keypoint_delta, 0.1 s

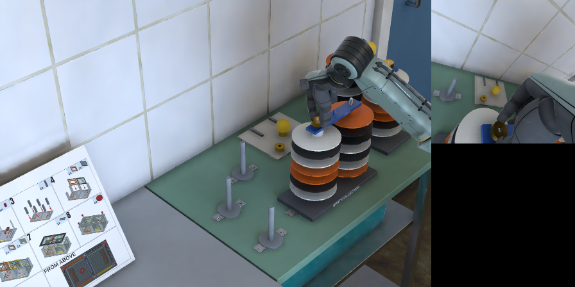R 216 959 1412, -1 100 1, -20 -1 98, 9, tips 9 36 147, 23 75 151, 8 54 76, -13 51 68. Base. Camera 1213, -2 59 81, 100 3 0

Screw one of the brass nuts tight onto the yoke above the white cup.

R499500499502500504501500494t499500500i500501500m500500500r500500500 B500500500
